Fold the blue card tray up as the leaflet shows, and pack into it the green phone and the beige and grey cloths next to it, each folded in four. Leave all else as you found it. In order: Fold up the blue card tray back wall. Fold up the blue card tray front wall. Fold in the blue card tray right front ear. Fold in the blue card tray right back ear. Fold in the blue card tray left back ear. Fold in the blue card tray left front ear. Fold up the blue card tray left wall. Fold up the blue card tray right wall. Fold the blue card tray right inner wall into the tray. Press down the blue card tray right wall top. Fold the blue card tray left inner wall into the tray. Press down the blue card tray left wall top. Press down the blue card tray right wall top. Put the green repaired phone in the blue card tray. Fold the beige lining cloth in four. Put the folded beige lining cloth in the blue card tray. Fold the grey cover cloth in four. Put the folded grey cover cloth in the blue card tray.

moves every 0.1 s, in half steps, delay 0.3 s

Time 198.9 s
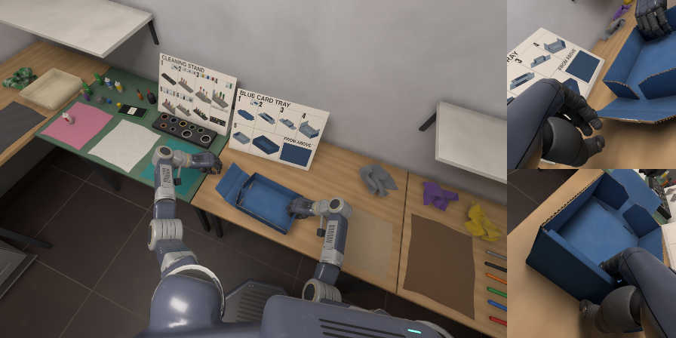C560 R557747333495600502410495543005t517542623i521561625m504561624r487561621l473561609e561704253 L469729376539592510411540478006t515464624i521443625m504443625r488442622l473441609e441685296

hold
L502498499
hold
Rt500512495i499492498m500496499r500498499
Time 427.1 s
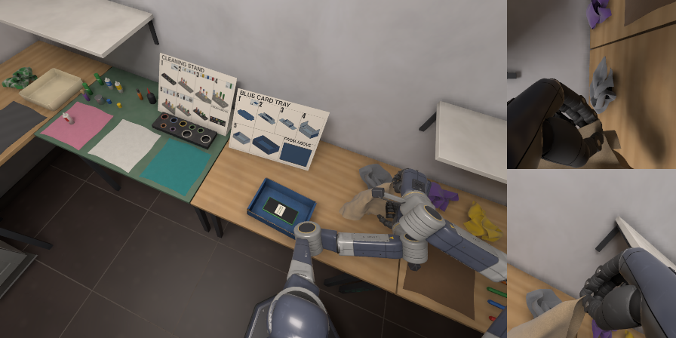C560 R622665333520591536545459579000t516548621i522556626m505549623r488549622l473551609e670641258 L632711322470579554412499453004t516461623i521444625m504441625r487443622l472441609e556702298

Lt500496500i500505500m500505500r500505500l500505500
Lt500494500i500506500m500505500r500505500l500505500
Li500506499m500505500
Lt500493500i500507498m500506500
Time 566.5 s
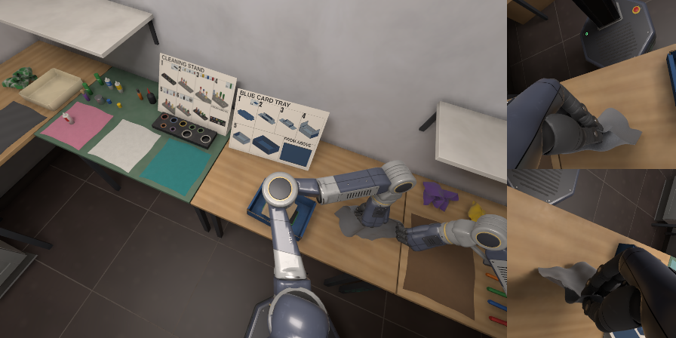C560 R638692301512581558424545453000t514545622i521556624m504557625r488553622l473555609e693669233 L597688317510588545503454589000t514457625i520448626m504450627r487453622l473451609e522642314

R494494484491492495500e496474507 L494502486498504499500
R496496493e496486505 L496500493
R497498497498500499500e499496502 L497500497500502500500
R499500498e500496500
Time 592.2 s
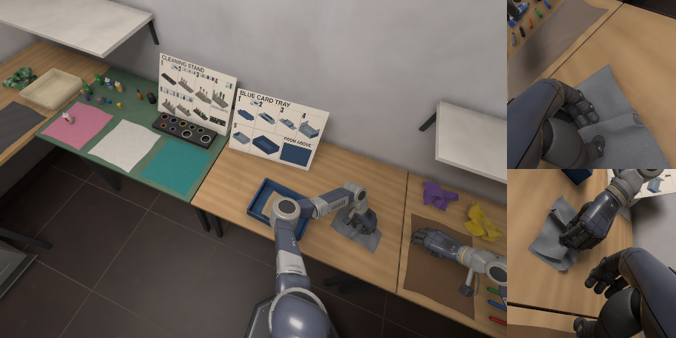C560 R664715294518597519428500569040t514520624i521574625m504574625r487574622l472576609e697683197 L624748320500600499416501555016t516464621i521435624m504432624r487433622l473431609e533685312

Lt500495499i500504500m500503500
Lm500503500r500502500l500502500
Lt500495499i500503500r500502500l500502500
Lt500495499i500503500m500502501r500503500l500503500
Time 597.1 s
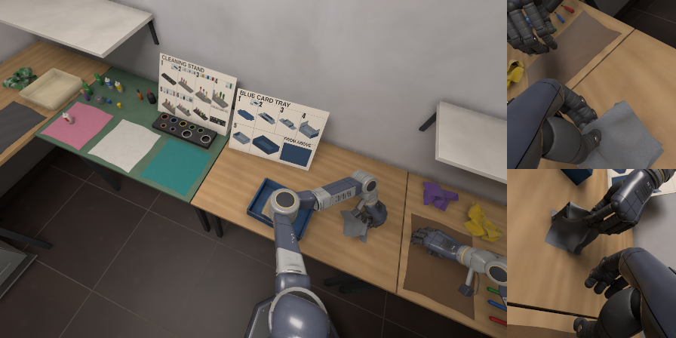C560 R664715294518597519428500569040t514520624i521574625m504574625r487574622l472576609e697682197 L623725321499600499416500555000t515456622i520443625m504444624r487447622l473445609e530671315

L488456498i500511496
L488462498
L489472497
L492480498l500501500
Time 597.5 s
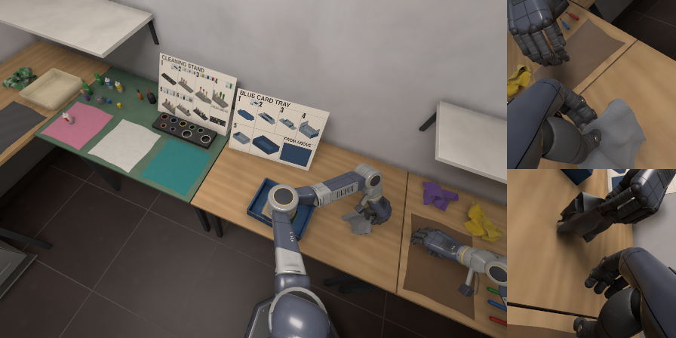C560 R664715294518597519428500569040t514520624i521574625m504574625r487574622l472576609e697683197 L621716321499600499416500555000t515456622i520443625m504445624r487448622l473445609e528667316

L494490498
hold
hold
hold
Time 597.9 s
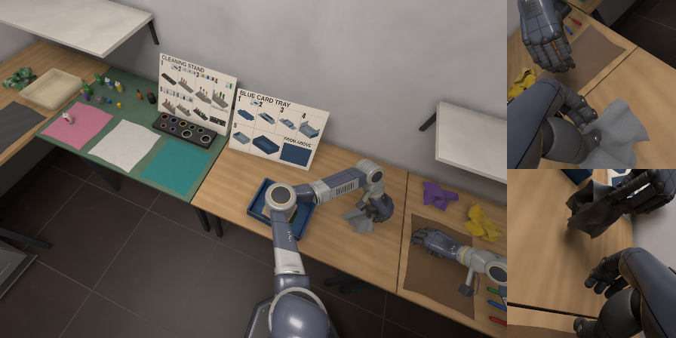C560 R664715294518597519428500569040t514520624i521574625m504574625r487574622l472576609e697683197 L619709321499600499416500555000t515456622i521443625m504445624r487448622l473446609e527665316

hold
hold
hold
hold
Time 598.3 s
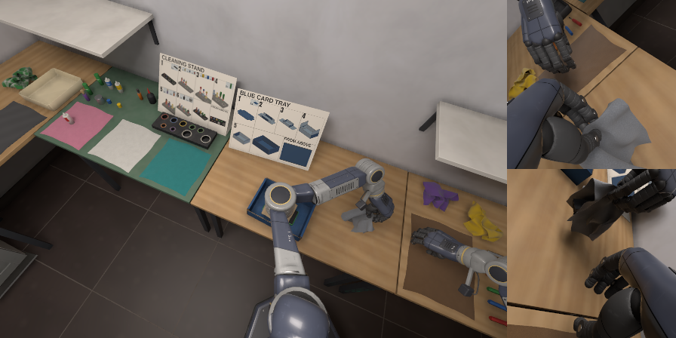C560 R664715294518597519428500569040t514520624i521574625m504574625r487574622l472576609e697683197 L619709321499600499416500555000t515456622i521443625m504445624r487448622l473446609e527665316

hold
hold
hold
hold
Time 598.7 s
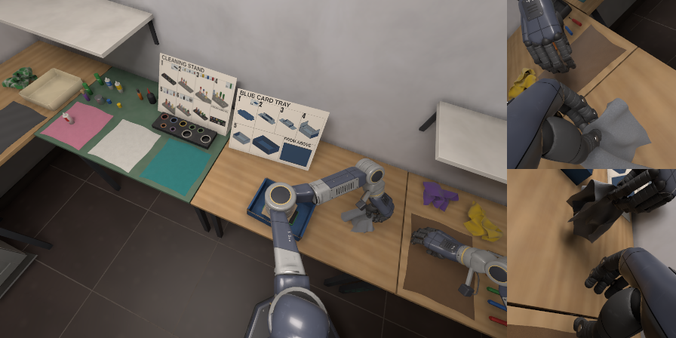C560 R664715294518597519428500569040t514520624i521574625m504574625r487574622l472576609e697683197 L619709321499600499416500555000t515456622i521443625m504445624r487448622l473446609e527665316

hold
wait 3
R493500494502496499500
R488502490507492498500
R481506488511484497500
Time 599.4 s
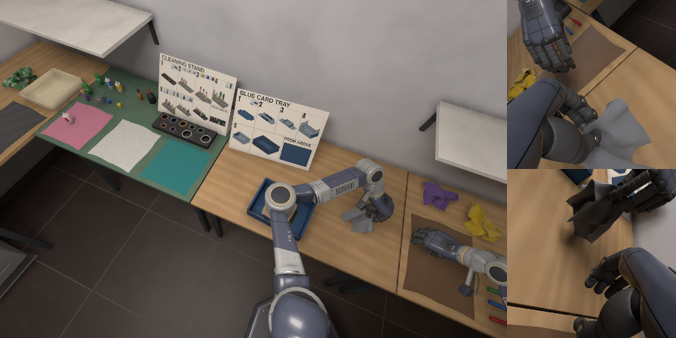C560 R664715294518597519428500569040t514520624i521574625m504574625r487574622l472576609e697683197 L619709321499600499416500555000t515456622i521443625m504445624r487448622l473446609e527665316

R477510487514480496500t501501500
R470512489518476495500m500499500e487526479
R466512490521472494500r500499500l501499500
R461514492521470494500t500505500i500498500
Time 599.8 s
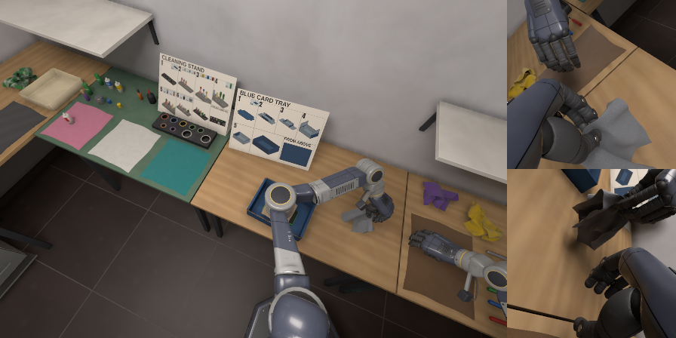C560 R661717292518594528421496561040t515520624i521574625m504574625r487574622l472576609e696687193 L619709321499600499416500555000t515456622i521443625m504445624r487448622l473446609e527665316

R462514495519472493500t500501500m500499500
R461514497519472493500t500504500i500498500m500499500r500499500l500499500
R461516499521472494500t500499500i500501500r500499500
R460516502520472496500i500499500m500499500
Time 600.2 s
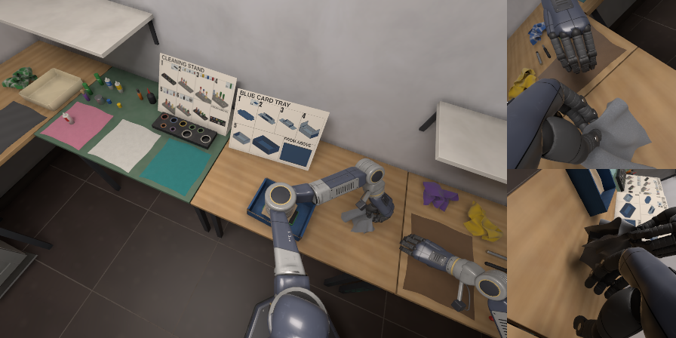C560 R653720292514588546409493542035t515523624i521573625m504573625r487574622l473575609e692694189 L619709320499600499416500555000t515456622i521443625m504445624r487448622l473446609e527665316

R457518506518472495500t500499500i500501500r500499500l500499500
R456520508519472493500i500498500m500499500e487522509
R458522508521472494500i500501500r500498500l500498500e486522511
R456520514521470494500t500505500i500498500m500499500
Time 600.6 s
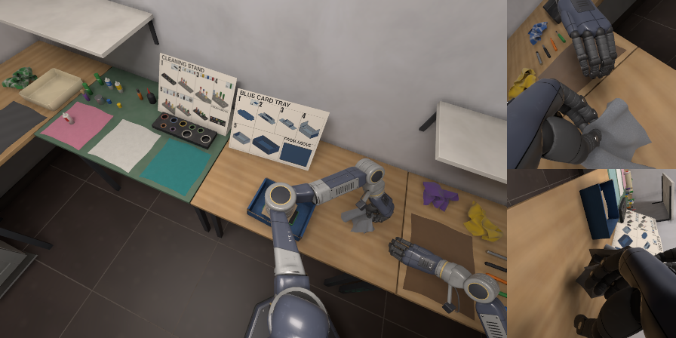C560 R644723293506579561402492520035t515522624i521572625m504572625r487573622l473575609e688701188 L619709320499600499416500555000t515456622i521443625m504445624r487448622l473446609e527665316

R454520520521470494500t500502500i500498500m500498500r500498500l500498500
R457520525518474495500t500505499i500497500l500499500
R461518526516478496500t500499500
R468512522512484495500
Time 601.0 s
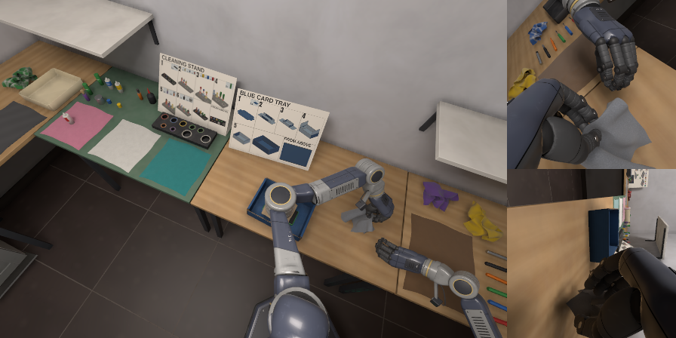C560 R634728297495569573400496497031t515525624i521571625m504571625r487571621l472573609e685707192 L619709321499600499416500555000t515456622i521443625m504445624r487448622l473446609e527665316

R479508515507490496500
R489504507504494499500
hold
R499498498
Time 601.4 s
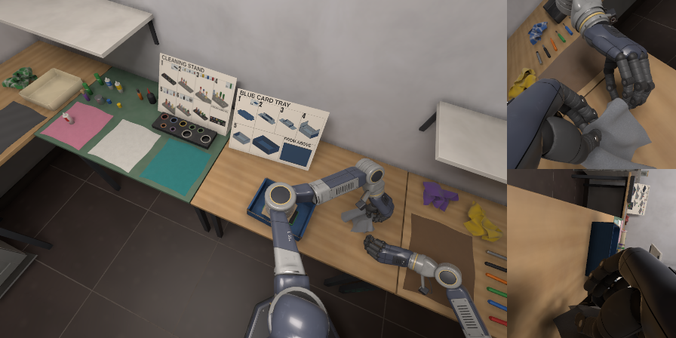C560 R627731302487562577401500484030t515525624i521569625m504570625r487570621l472572609e683710198 L619709321499600499416500555000t515456622i521443625m504445624r487448622l473446609e527665316

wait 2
R497498503
R495498509l500499500
R495500517
R493500523r500499500
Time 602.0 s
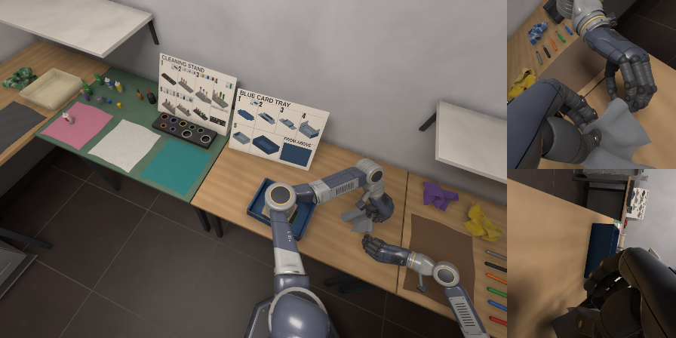C560 R627731302486561578402499482030t515525624i521569625m504570625r487570621l472572609e682710199 L619709321499600499416500555000t515456622i521443625m504445624r487448622l473446609e527665316

R491498529t500505499i500498500m500499500e506488535
R489498530t500499500i500501500m500501500
R490498526t500504500i500498500m500499500r500495500l500495500
R491498522t500498500i500500501r501500500l500499500
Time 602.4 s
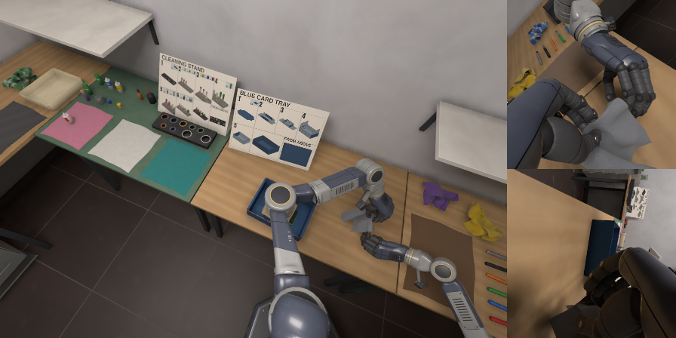C560 R625731307486562578402499482030t515525624i521569625m504570625r487570621l472571609e683709205 L619709321499600499416500555000t515456622i521443625m504445624r487448622l473446609e527665316

R494498519t500499500i500499500r500501500
R495498511l500502500
R498498506
Ri500501500l500501500
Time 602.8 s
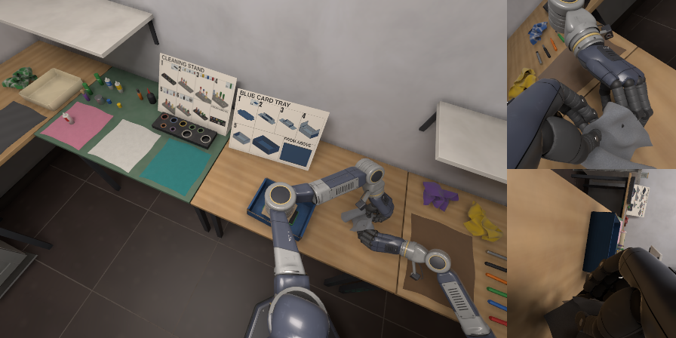C560 R624731313486562577402499482027t515526624i521568626m504569625r488567621l472569609e683708211 L619709321499600499416500555000t515456622i521443625m504445624r487448622l473446609e527665316

hold
hold
hold
hold
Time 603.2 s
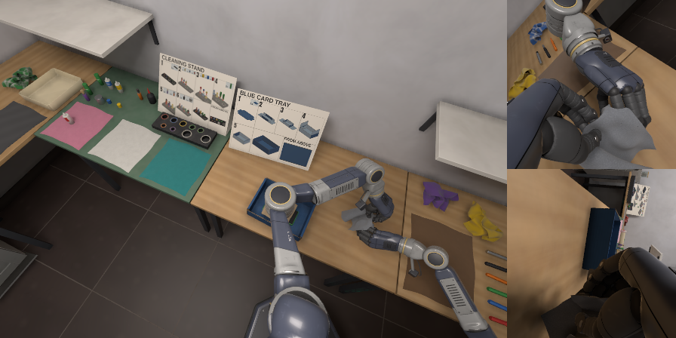C560 R623731315486562578402500482028t515525624i521568625m504568625r487569621l472570609e683708212 L619709321499600499416500555000t515456622i521443625m504445624r487448622l473446609e526665316

hold
Rt500501500i500499500m500499500r500498500l500498500
Rt500502500r500494500l500494500
Rt500500501r500497500l500497500
Rt500502500i500498500r500496500l500496500
Rt501510498i500494499m500497499r500497500l500497500
Rt500502500i500499500m500499500r500499500l501500500
Rt500507498i500497499m500498499r500498500l501498500
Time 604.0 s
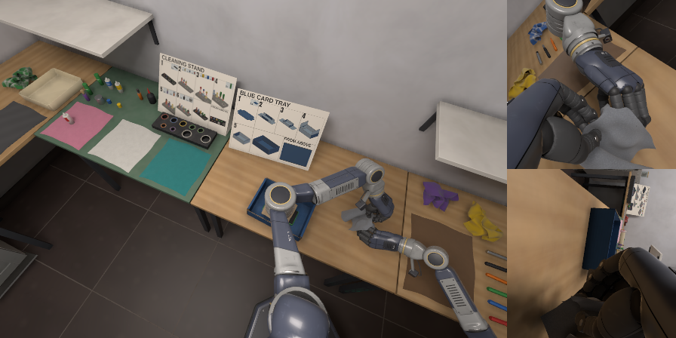C560 R623731315486561578402500482027t515526624i521568625m504568625r487565622l472567609e683708211 L619709321499600499416500555000t515456622i521443625m504445624r487448622l473446609e527665316

R501498498t499499501i500499501m500497501r500501500l500501500
Rt500503499i500498500m500499500r500498500l500498500
Rt500496501i500501500r500501500l500501500
Rt500501500i500498500m500499500r500496500l500496500
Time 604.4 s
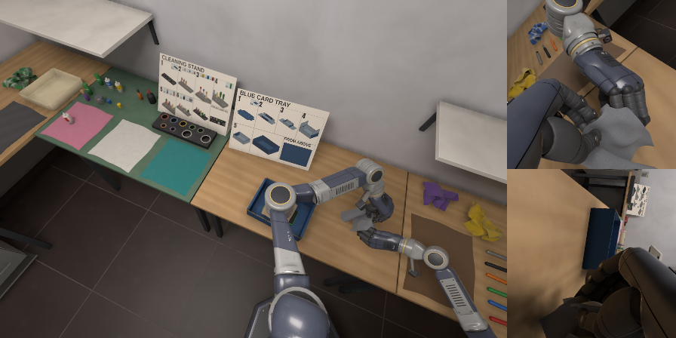C560 R623731315486561578402500482018t515532623i521564625m504566625r487563622l473565609e683708211 L619709321499600499416500555000t515456622i521443625m504445624r487448622l473446609e527665316

Rt500506499i500496499m500498500
R501500498t500503500i500497500m500496500r500498500l500498500
Rt500502500m500499500r500498500l500498500
Rt500496501i500502501r500501500l501500500
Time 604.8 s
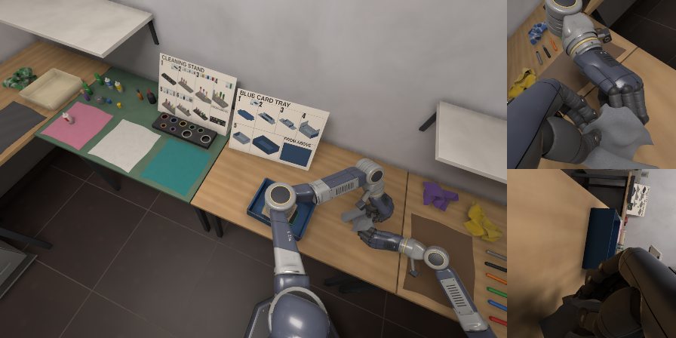C560 R624731315486561578402500482017t515532624i521563625m504564625r487561622l472563609e683708211 L619709321499600499416500555000t515456622i521443625m504445624r487448622l473446609e527665316

Rt500501500i500499500m500499500r500497500l500497500
Rt501509497i500495498m500497499
Rt502517494i499491497m500495498
Rt502516494i499492497m500495498
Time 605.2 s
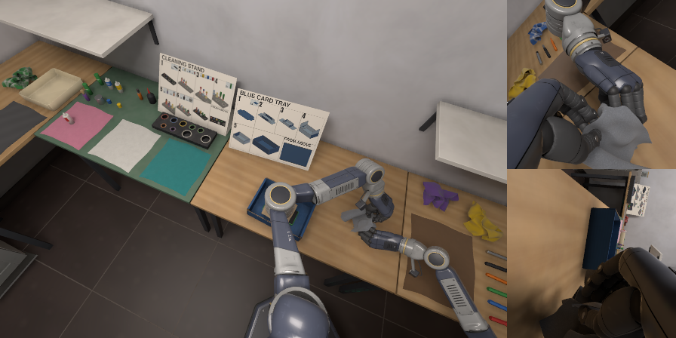C560 R624731314486561578402500482013t515534624i521561625m504562625r487559622l473561609e683708211 L619709321499600499416500555000t515456622i521443625m504445624r487448622l473446609e527665316

Rm500497499
Rt501508497r500499500l500499500
Rt501508497i500494498m500499500
R501498498r500499500
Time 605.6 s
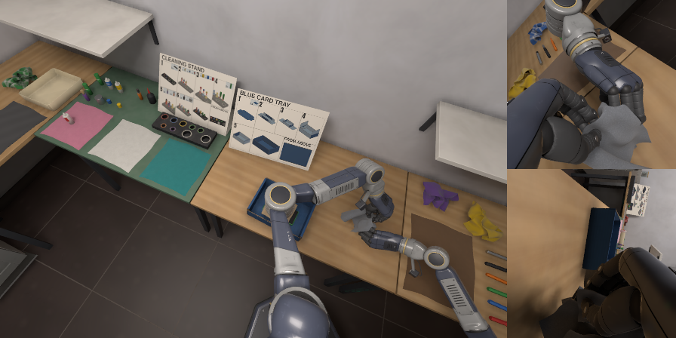C560 R624731314486561578402500482000t516544621i520556624m504558623r487557622l472559609e683708211 L619709321499600499416500555000t515456622i521443625m504445624r487448622l473446609e527665316

Rt501508497i500493498m500499500r500499500l500499500
Rm500499500r500499500
Rt501508497i500492498r500499500l500499500
Rt502509497m500498500r500498500l500499500
